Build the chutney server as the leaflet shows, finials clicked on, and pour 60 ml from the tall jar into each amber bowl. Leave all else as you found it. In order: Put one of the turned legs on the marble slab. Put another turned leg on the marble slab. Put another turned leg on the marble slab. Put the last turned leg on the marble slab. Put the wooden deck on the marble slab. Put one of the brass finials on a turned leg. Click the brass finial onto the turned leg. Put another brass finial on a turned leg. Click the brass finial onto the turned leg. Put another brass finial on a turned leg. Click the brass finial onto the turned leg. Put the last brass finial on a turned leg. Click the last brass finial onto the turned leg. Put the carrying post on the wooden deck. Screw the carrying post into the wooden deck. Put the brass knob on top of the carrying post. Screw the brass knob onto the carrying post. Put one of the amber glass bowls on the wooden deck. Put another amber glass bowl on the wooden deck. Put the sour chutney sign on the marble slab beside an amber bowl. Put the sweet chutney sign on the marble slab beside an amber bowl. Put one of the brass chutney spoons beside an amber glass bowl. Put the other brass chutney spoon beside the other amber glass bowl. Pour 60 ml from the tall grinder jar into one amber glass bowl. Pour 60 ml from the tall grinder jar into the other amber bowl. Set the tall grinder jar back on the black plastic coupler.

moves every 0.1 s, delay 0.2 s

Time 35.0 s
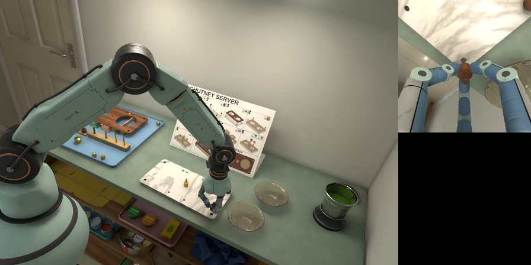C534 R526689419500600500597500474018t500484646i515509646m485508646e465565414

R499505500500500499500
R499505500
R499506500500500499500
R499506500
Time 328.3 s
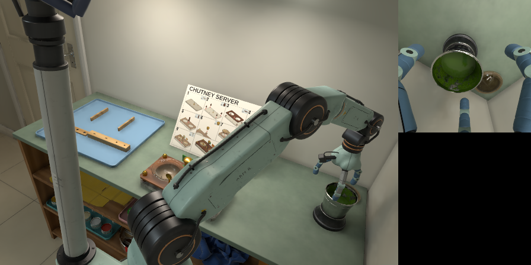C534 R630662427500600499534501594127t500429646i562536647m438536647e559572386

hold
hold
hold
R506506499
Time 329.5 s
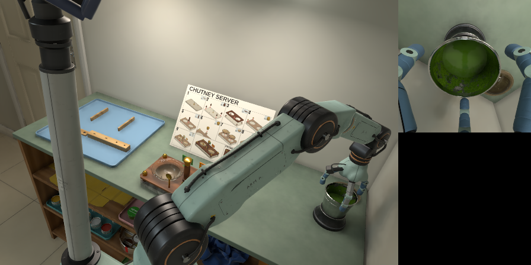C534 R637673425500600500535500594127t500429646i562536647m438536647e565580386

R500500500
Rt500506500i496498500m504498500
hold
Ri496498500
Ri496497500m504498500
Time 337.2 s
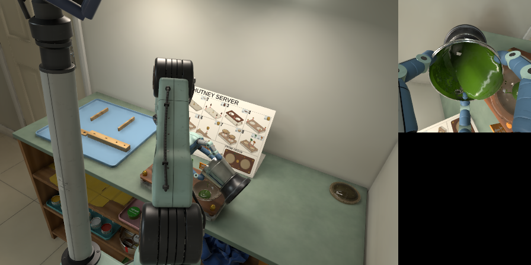C534 R524660440571533438475594522093t500446646i547529646m453528647e487574422

hold
hold
hold
hold
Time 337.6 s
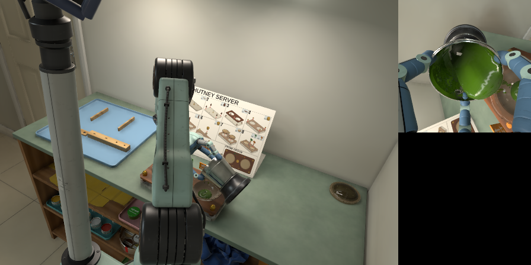C534 R524660440571533438475594522093t500446646i547529646m453528647e487574422

hold
hold
hold
hold
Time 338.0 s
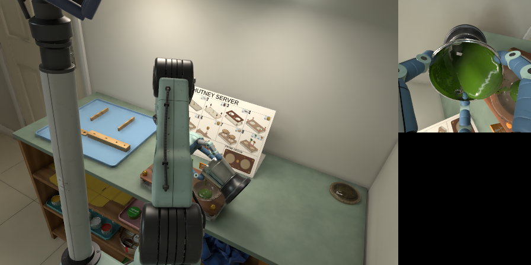C534 R524660440571533438475594522093t500446646i547529646m453528647e487574422

hold
hold
hold
hold
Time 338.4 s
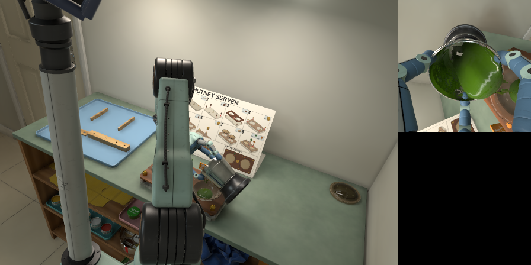C534 R524660440571533438475594522093t500446646i547529646m453528647e487574422

hold
hold
hold
hold
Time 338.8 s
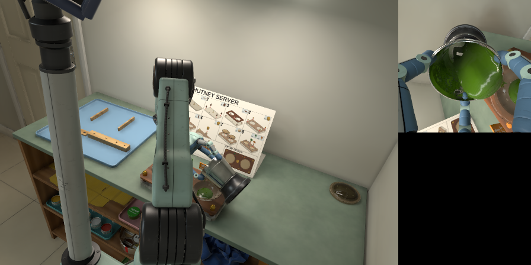C534 R524660440571533438475594522093t500446646i547529646m453528647e487574422

hold
hold
hold
hold
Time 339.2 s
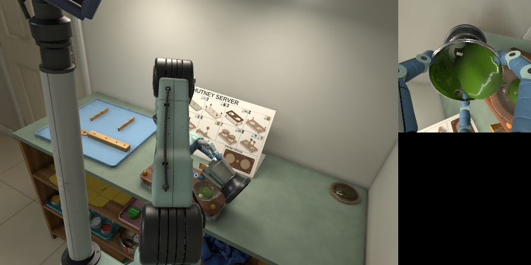C534 R524660440571533438475594522093t500446646i547529646m453528647e487574422

hold
hold
hold
hold
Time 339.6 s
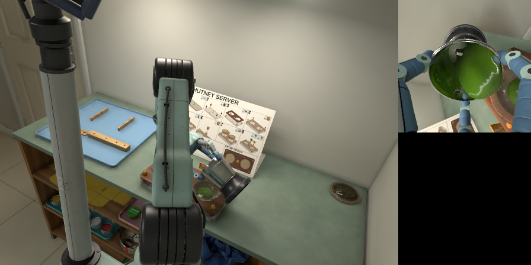C534 R524660440571533438475594522093t500446646i547529646m453528647e487574422

hold
hold
hold
hold
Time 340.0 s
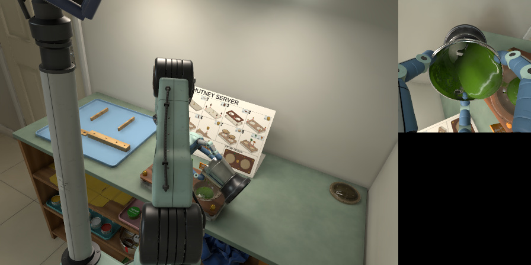C534 R524660440571533438475594522093t500446646i547529646m453528647e487574422

hold
hold
hold
hold
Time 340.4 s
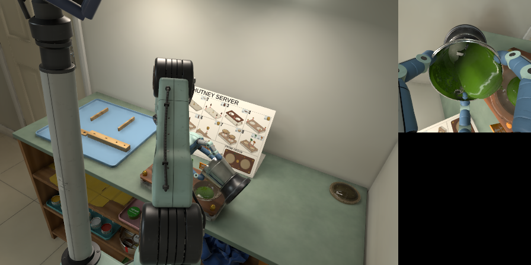C534 R524660440571533438475594522093t500446646i547529646m453528647e487574422

hold
hold
hold
hold
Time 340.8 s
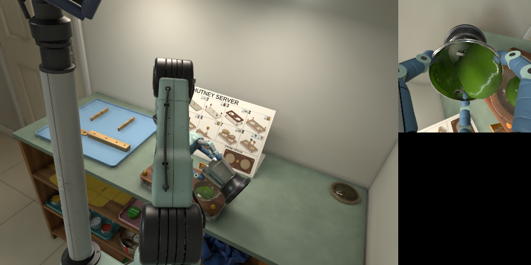C534 R524660440571533438475594522093t500446646i547529646m453528647e487574422

hold
hold
hold
hold
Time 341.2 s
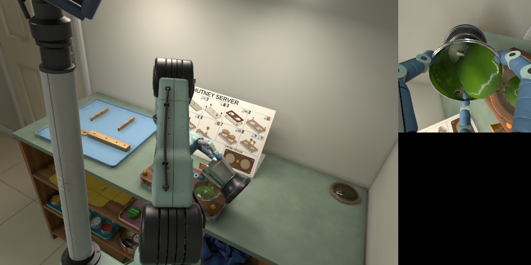C534 R524660440571533438475594522093t500446646i547529646m453528647e487574422

hold
hold
hold
hold
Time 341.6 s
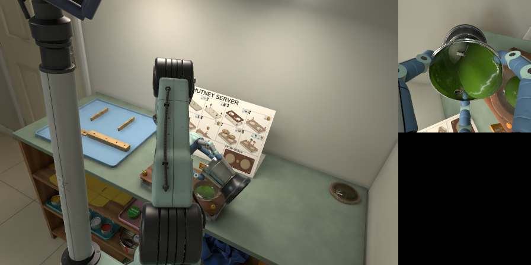C534 R524660440571533438475594522093t500446646i547529646m453528647e487574422

hold
hold
hold
hold
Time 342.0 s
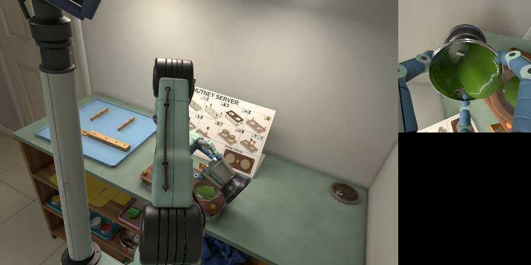C534 R524660440571533438475594522093t500446646i547529646m453528647e487574422

R500499500500500500500
R501499499502500503500
R503498497505500507500
R503496497508500510500
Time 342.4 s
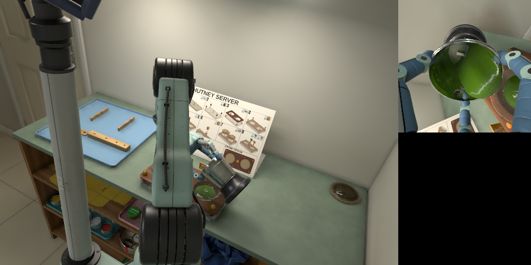C534 R524660440570536439473593524093t500446646i547529646m453528647e488572421

R503494497511500513500
R503491497512501514500
R503486497512501514500
R502480498511500514500
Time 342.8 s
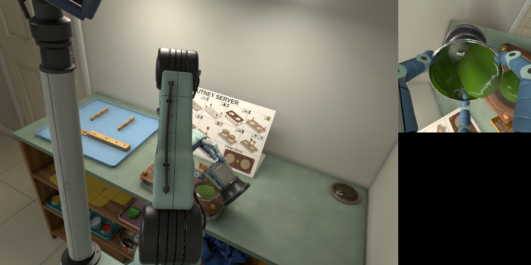C534 R525660439563555445459584536093t500446646i547529646m453528647e492560413

R502477499511500514500
R501481500512500514500
R501488499512500514500
R501493499511500514500
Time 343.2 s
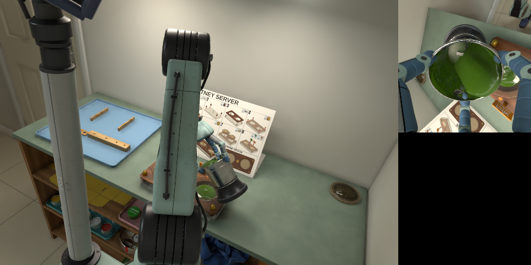C534 R525652438549576457443565550093t500446646i547529646m453528647e497546398

R502495498511500514500
R505497496512500513500
R507498494512500513500
R506499494509500511500
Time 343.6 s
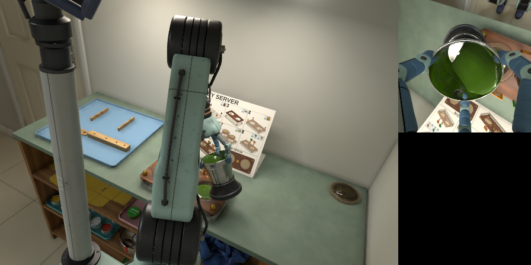C534 R526651438531591473431541560093t500446646i547529647m453528647e501539385

R504500496505500507500
R502500499502500503500
R501499500501500501500
hold
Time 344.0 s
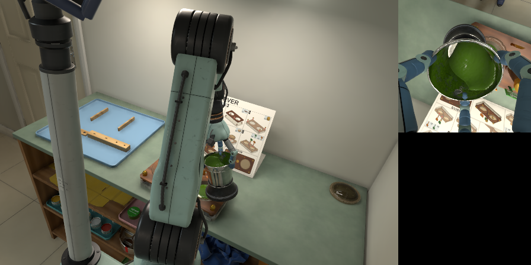C534 R528651436518597484427524564093t500446646i547529647m453528647e504536379

hold
hold
hold
hold
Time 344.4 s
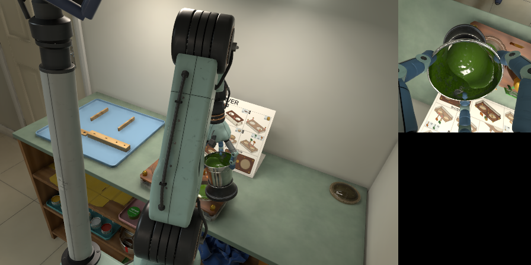C534 R528651436517597485427523564093t500446646i547529647m453528647e504536379

hold
hold
hold
hold
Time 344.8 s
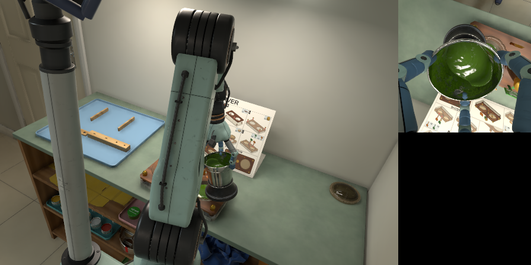C534 R528651436518597485427523564093t500446646i547529647m453528647e504536379

hold
hold
hold
hold
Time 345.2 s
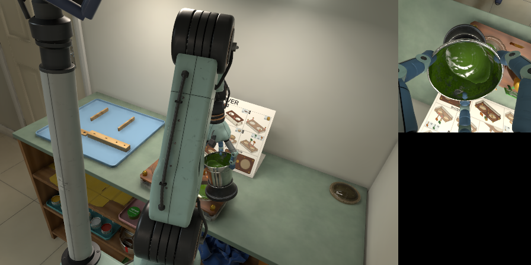C534 R528651436518597485427523564093t500446646i547529647m453528647e504536379

hold
hold
hold
hold
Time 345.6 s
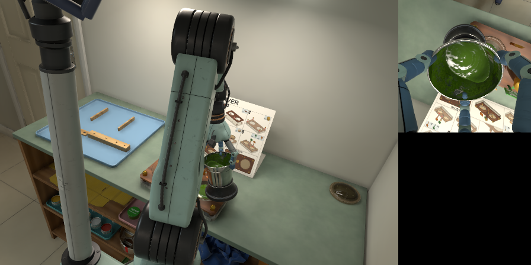C534 R528651436518597485427523564093t500446646i547529647m453528647e504536379

hold
hold
hold
hold
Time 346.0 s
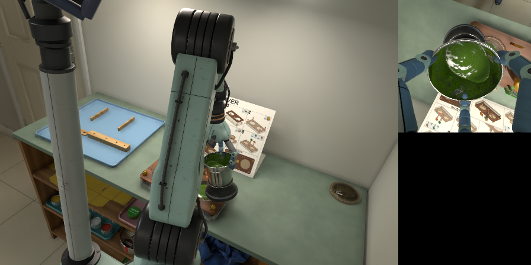C534 R528651436518597485427523564093t500446646i547529647m453528647e504536379

hold
hold
hold
hold
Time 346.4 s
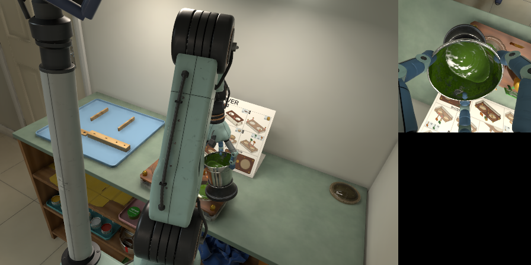C534 R528651436518597485427523564093t500446646i547529647m453528647e504536379

hold
hold
hold
hold
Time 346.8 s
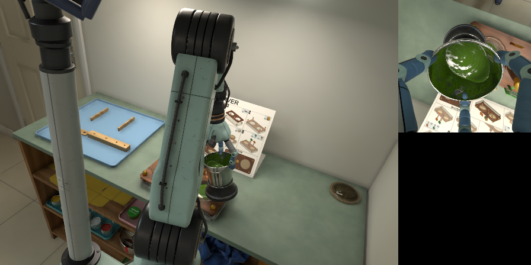C534 R528651436518597485427523564093t500446646i547529647m453528647e504536379

hold
hold
hold
hold
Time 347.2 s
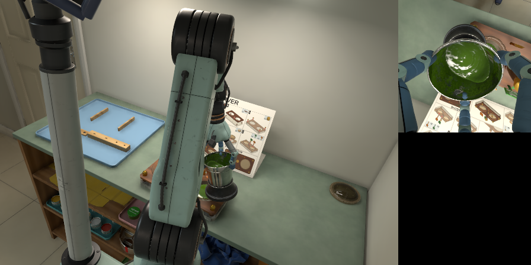C534 R528651436518597485427523564093t500446646i547529647m453528647e504536379

R499491500500501501500
R498483501
R495474502501502501500
R491468503501503501500
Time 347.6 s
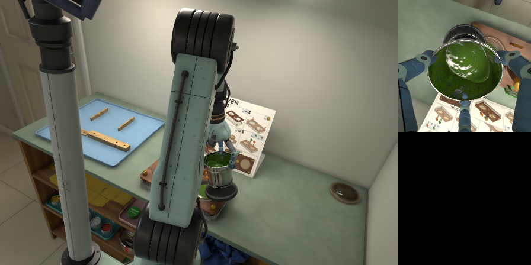C534 R528649436516598485427522565093t500446646i547529647m453528647e503535377

R483464507501505501500
R476464511502506502500
R469468514502506502500
R465473516502506502500
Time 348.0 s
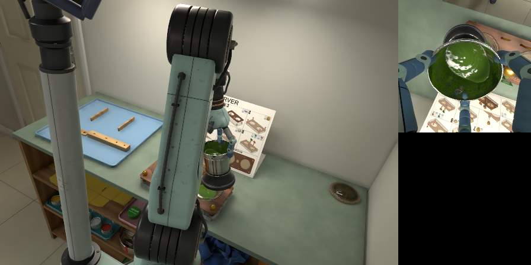C534 R521634439514598487431519570093t500446646i547529647m453528647e501533371

R462481517502506503500
R460487517502506503500
R458492518502506502500
R458496519503506502500
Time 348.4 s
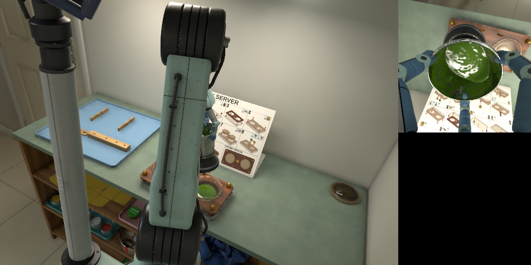C534 R505626447509599489438515577093t500446646i547529647m453528647e498533373

R459501519503506503500
R459504518503506503500
R460509518503507505500
R462513517503507509500
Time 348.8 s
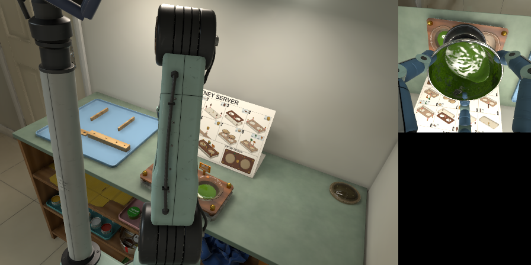C534 R486626456506600492445510583093t500446646i547529647m453528647e494535379

R466517516504506514500
R471521515504506518500
R476527512503506520500
R482532510503506521500
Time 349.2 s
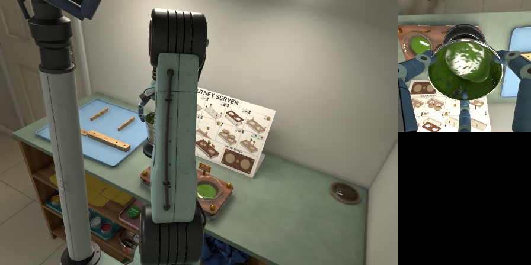C534 R471634463487599498453496588093t500446646i547529647m453527647e492538386

R491534507503506520500
R499530504503504518500
R506526501502502519500
R510520500502502520500
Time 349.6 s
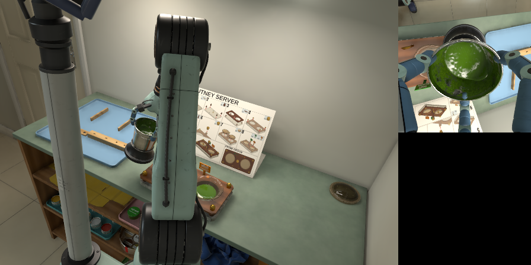C534 R465646467463593503462482591093t500446646i547529647m453527647e495542392

R512513499502501520500
R512508498502500519500
R513505499502500519500
R514504499502500519500
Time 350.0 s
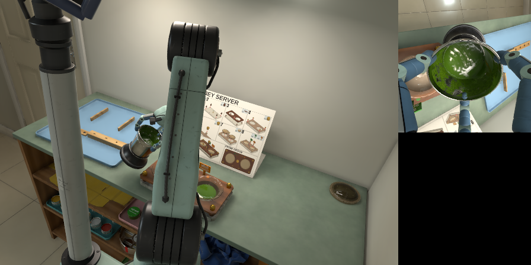C534 R467654467439579506470469591093t500446646i547529647m453527647e502547399

R515502499502500519500
R514501499502500519500i458474486m543477486
R513500499502500520500
R512499498501500519500
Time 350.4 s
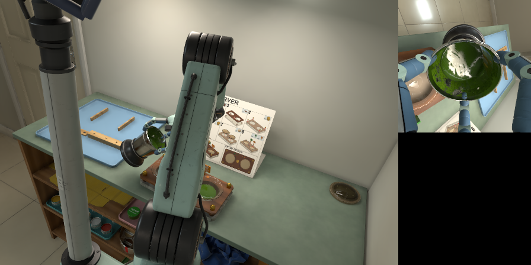C534 R473655466420559509480459589093t500446646i547529647m453527647e511554405

R512498498501500518500
R511498499502500517500
R509499499501500516500
R507499499501500515500
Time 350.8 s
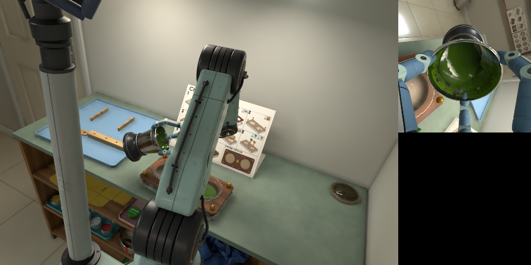C534 R477654466407536510492453588093t500446646i547528647m453527647e519563411

R508500499501500516500
R508500499501500516500
R507501499501500513500
R504500499501500510500
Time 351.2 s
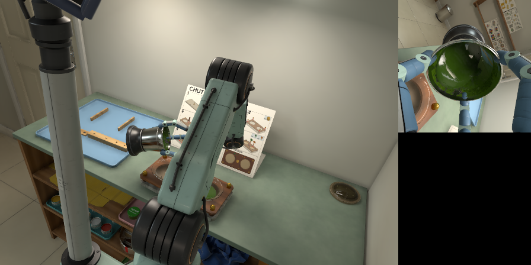C534 R481654465401512511503451587093t500446646i547528647m453527647e525573416

hold
hold
hold
R500499500500500502500
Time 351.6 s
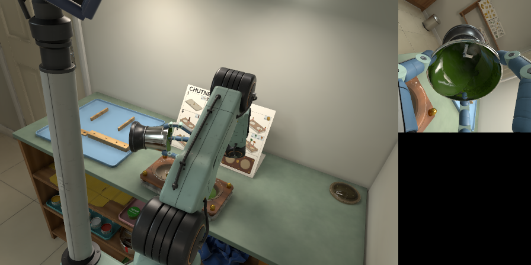C534 R482654465401504511507450586093t500446646i547528647m453527647e526577417

hold
hold
R500499499
hold
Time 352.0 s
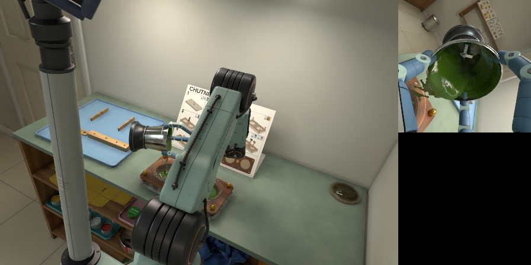C534 R482654465401504511508450586093t500446646i547528647m453527647e526577418

hold
hold
R500499500501500502500
hold
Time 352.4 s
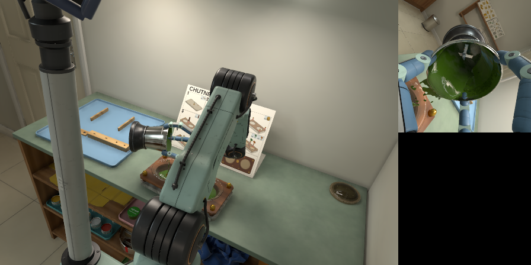C534 R482654465401504511508450586093t500446646i547528647m453527647e526577418

hold
hold
hold
hold
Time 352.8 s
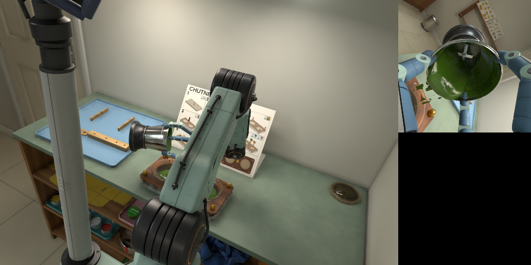C534 R482653465401503511508450586093t500446646i547528647m453527647e526577418

hold
hold
hold
hold
